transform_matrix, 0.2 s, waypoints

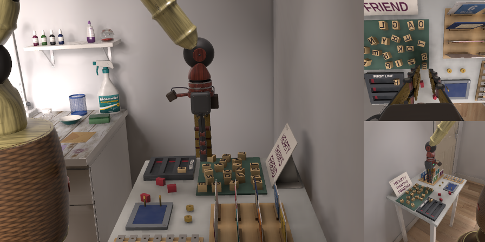R 573 -161 123, 0 0 -100, -36 -93 0, 24. Base. Camera 178 -1300 550, 27 92 -27, 95 -30 -6
matrix: 0.934 -0.358 -0.002 0.573 -0.358 -0.934 -0.004 -0.161 0.000 0.005 -1.000 0.123; gripper: 0.024
base: 0.000 0.000 0.000

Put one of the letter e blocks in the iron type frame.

matrix: 0.934 -0.358 0.002 0.565 -0.358 -0.934 -0.006 -0.158 0.004 0.004 -1.000 0.081
